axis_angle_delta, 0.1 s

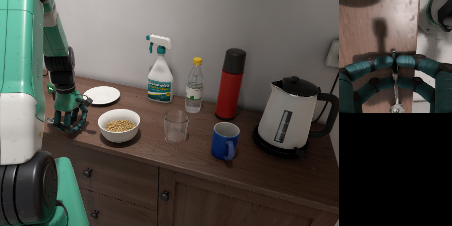R 203 427 15, 0 -1 -100, -71 -70 0, 3, tips 18 -10 130, 18 9 131, -18 9 130, -18 -9 130. Camera 139 -381 579, 40 74 -54, 89 -45 4

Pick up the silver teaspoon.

position: 0.8 -1.1 3.3; rotation: -0.52 -0.32 -0.79 3.8; gripper: 0.0; thumb: 0.0 0.2 -0.1; index: 0.0 -0.5 -0.3; middle: 0.0 -0.4 -0.2; ring: 0.0 0.5 -0.2
